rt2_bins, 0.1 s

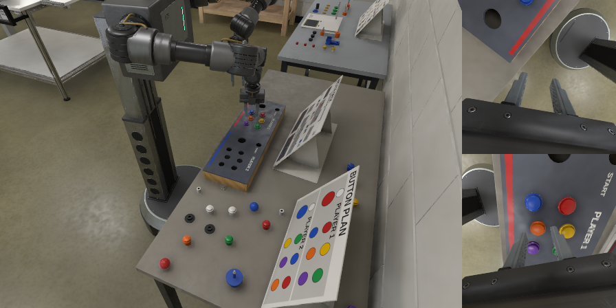R 441 34 91, 0 0 -100, 98 18 0, 40. L 342 181 152, 1 0 -100, -94 -34 -1, 40. Base. Camera 627 -1048 907, -18 69 -70, 97 25 -1

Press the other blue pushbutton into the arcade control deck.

0 132 122 133 128 128 128 163 128 128 128 128 128 128 162 128 128 128
